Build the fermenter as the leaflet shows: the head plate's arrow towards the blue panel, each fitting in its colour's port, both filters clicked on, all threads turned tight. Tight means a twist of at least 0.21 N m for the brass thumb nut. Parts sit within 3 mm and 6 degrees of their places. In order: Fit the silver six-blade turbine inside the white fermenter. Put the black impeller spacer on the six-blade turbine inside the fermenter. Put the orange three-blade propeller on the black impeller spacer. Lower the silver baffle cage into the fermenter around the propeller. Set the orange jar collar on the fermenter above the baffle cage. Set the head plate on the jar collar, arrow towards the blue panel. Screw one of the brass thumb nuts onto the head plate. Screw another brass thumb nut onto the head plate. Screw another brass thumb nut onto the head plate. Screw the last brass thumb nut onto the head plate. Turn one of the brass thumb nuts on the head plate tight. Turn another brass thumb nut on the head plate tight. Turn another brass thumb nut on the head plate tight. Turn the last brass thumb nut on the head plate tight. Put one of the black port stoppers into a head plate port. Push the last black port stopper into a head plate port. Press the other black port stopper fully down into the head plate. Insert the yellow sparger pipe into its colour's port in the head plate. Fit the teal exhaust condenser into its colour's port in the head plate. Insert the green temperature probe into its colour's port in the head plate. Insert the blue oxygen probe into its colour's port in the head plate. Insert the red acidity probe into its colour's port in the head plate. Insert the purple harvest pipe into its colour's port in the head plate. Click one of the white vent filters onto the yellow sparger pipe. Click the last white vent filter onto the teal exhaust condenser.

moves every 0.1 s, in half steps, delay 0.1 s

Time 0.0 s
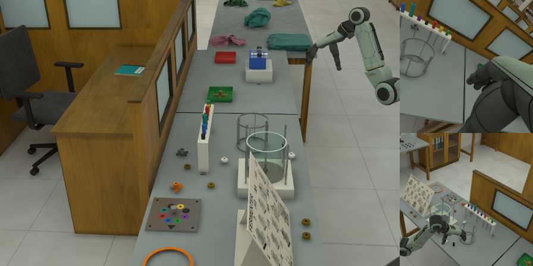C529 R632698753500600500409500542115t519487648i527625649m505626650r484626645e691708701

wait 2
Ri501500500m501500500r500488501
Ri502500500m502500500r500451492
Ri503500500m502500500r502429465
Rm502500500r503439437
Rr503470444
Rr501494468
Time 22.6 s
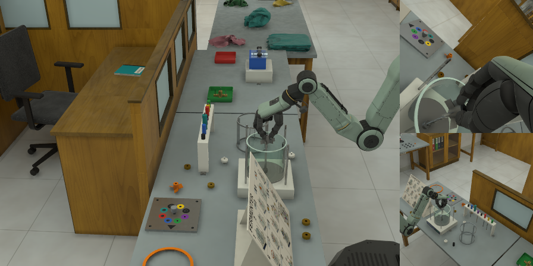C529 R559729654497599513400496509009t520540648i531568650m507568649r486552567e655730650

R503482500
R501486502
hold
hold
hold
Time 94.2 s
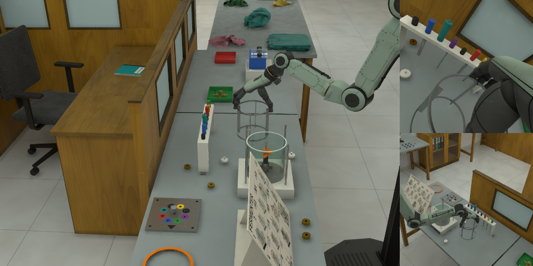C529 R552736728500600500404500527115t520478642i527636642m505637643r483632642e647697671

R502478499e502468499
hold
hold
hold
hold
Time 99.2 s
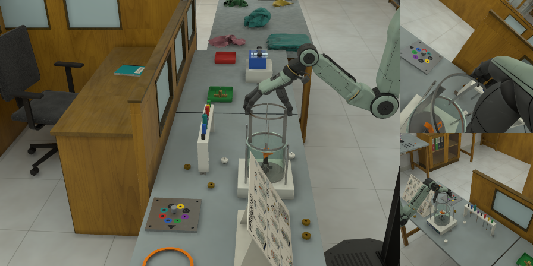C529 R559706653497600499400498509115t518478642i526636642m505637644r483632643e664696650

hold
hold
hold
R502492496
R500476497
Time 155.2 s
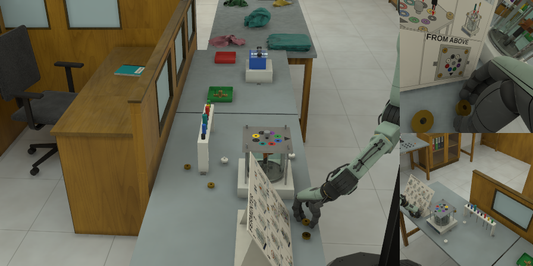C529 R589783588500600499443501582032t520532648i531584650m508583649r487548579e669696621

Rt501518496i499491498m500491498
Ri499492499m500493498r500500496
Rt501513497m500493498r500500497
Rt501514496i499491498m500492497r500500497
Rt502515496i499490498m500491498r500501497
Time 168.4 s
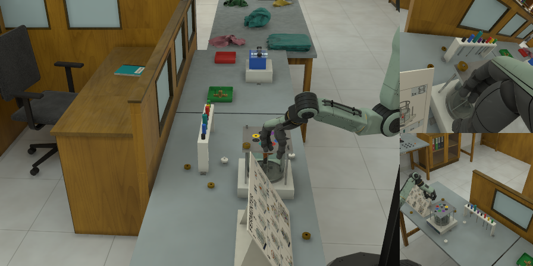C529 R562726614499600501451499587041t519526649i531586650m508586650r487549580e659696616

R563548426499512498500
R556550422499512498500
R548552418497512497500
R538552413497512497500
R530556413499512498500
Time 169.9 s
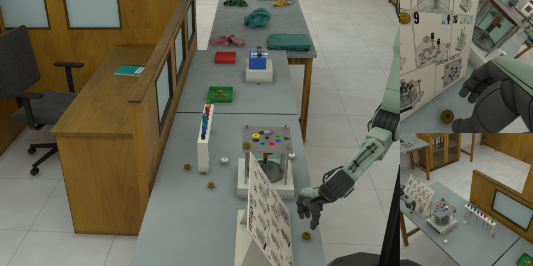C529 R586767570500600500475500597041t519526649i531586650m508586650r487549580e655694604

R496548495
R496552495
R499546498
R500538500
R501528502t500504500i500497500m500498500
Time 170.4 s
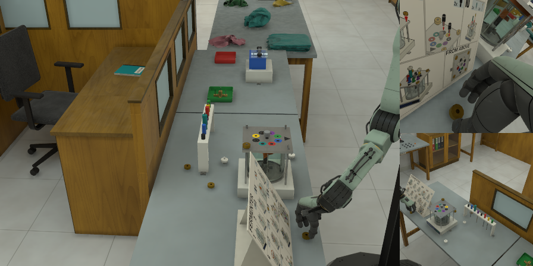C529 R586777569500600500474500597041t519526649i531586650m508586650r487549580e652693602

R501520502i499498499
R500516500t501511498i499495499m500495499r500500498
R500510500t500502500i500498500m500497500r500499500
Rt500506499i500497500m500497499r500500499
Rt500497500i500500501m500500501r500500501
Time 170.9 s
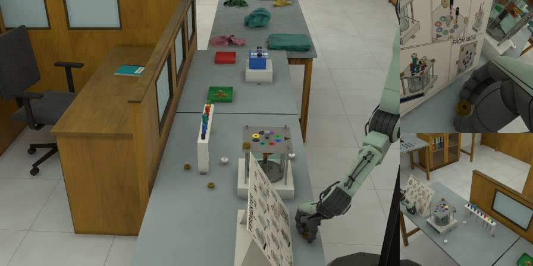C529 R586783569500600500474500597030t520533648i530582649m508582650r487548579e651693600

Rt500500501i500498500m500497500
Rt500502500i500496500m500495500
Ri500495500m500494500
Rt500505500i500495500m500495500
Rt500501500i500495500m500495500
Rt500503499i500498499m500498499
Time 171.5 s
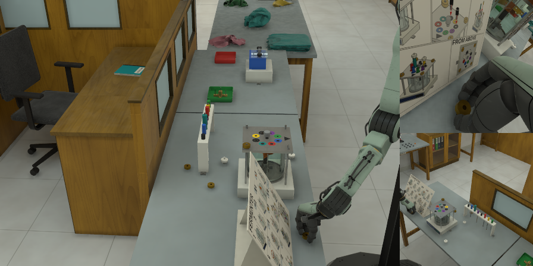C529 R586783569500600500474500597024t520534649i531577650m508576650r487548580e651693600

Rt501511497i499495498m500496498r500500497
Rt502519494i499493497m500493496r500500496
Rt502521494i499492498m499492497
Ri499491498m499491497r500500497
Rr500500497
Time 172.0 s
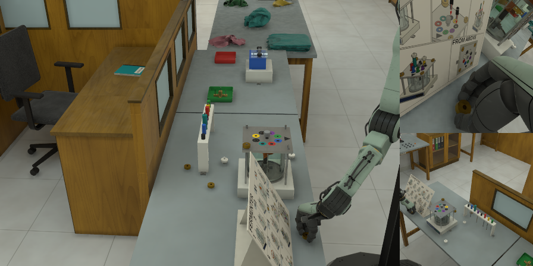C529 R586783569500600500474500597020t520536648i531576650m508575649r487548576e651693600

Rm500491496r500500497
Ri498491497r500501497
R500486500r500501497
R500460500500498500500
R500434500500494500500r500501497
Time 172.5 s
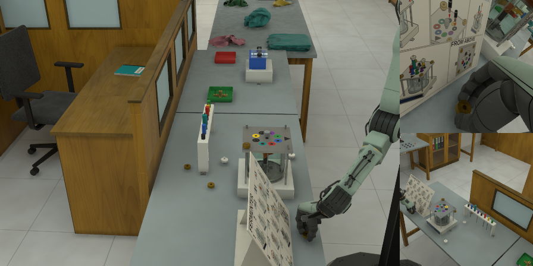C529 R586780569500600500474500597020t520536648i531576650m508575649r487549571e651693600

R500414500500488500500
R498402501500484500500
R498398504500482500500r500501498
R496400511500482500500
R491402524500482500500
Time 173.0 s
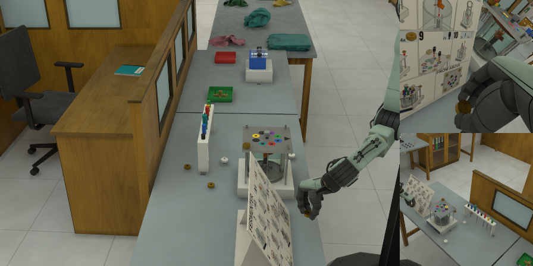C529 R586756570500600499462501592020t520536648i531576650m508575649r486551568e658695607

R485410540502484499500
R478418554502484499500
R473430566501482502500
R469442577501482502500
R467454587501484502500
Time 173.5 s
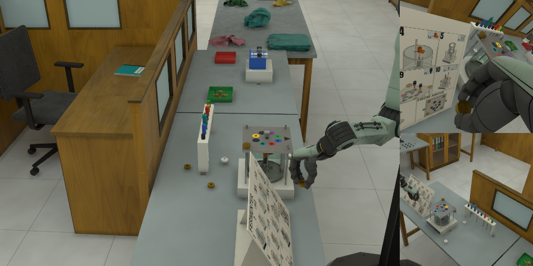C529 R580733583500600499447501585020t520536648i531576650m508575649r486551567e662696614

R467464590501484502500
R470470593501482502500
R472472596503482500500
R478472596501484502500
R484474597501484502500
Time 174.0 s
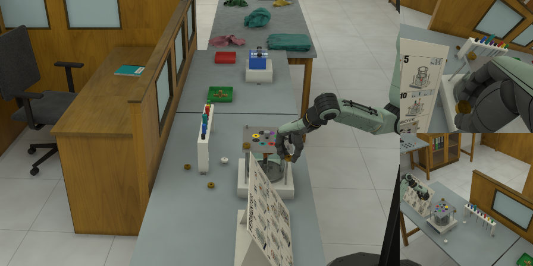C529 R572724608501600499434502575020t520536648i531576650m508575649r486551567e669696620

R492474597503484503500
R498474595503484503500
R504474590501484502500
R510476587501486502500
R514478586503486500500
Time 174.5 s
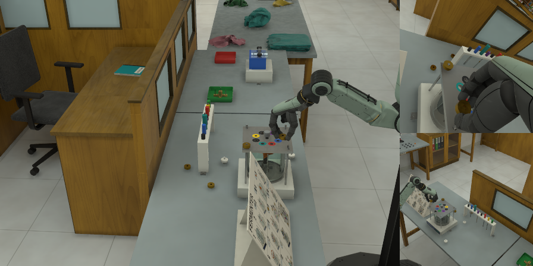C529 R571717634500600499423501564020t520536648i531576650m508575649r486551567e674696620

R517478583503486500500
R520478581501486502500
R522482579501486502500
R523488581503486500500
R522500579502486499500
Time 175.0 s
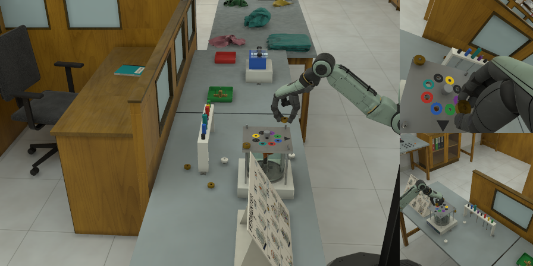C529 R576711657500600499415500552020t520536648i531576650m508575649r486551567e674696618

R520522575502486499500
R518538564503488500500
R510546536501492502500
R505542512500496500500
R502524499
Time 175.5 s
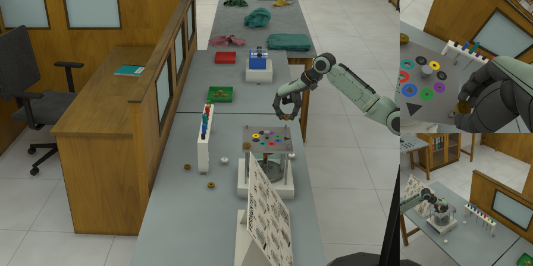C529 R580720672500600499410500543020t520536648i531576650m508575649r486551567e672696617

R500506497
hold
hold
R500508500
R499516498
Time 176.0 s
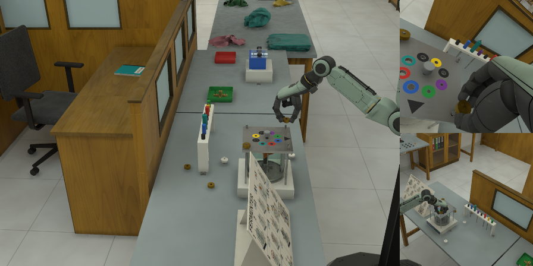C529 R580722672500600499409500543020t520536648i531576650m508575649r486551567e673696616

R499520498
R499520498
R500518500
R500516500
hold
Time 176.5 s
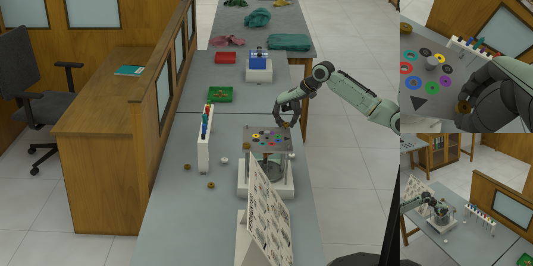C529 R580727672500600499409501542020t520536648i531576650m508575649r486551567e675696615

hold
hold
R501504502501500502500
R501508502501504502500
R502506499500524500500
R502502499502546499500i499490497m500493497r500501500
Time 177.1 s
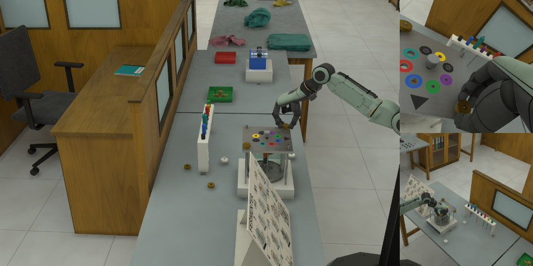C529 R580729672499600500410500544020t520536648i531576650m508575649r486551567e676696614

R501502502502556499500
R501502502500558500500
R500502500500558500500
R501502502500560500500
R501502502500558500500t502516496i498492498m499493498
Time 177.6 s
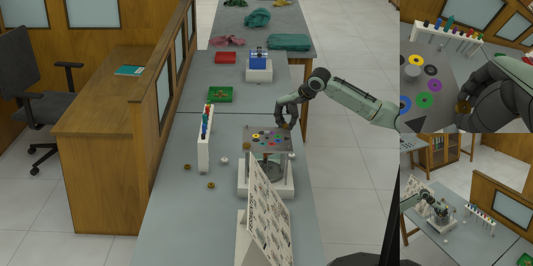C529 R580729672499600500442500581020t519536648i531575650m508575649r486552567e677696616

R501502502502540499500t501507498i499497499m500497499
Rt500500499i500501500m500501500
R501502502t500499500
R501502502499500498500i500501500m500501500
Ri500501500m500501500
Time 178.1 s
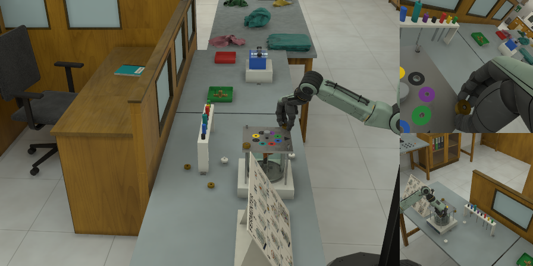C529 R580729672500600501468499595023t519534648i532577650m508576649r486552567e673696618

Rt500499500i500502500m500503500
Rt500498500i500503500
Ri500502500
hold
Ri500501500m500502500r500498505
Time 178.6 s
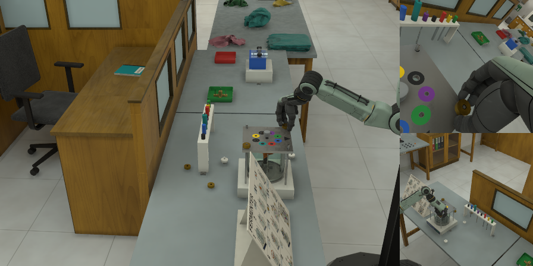C529 R580729672500600501468499595029t519531648i532580650m508579649r486552567e673696618

R495498507i499501500r500496508
R492494512r500497509
R485494513r500499506
R475498508t501503500
R472498511t502507499r500500502
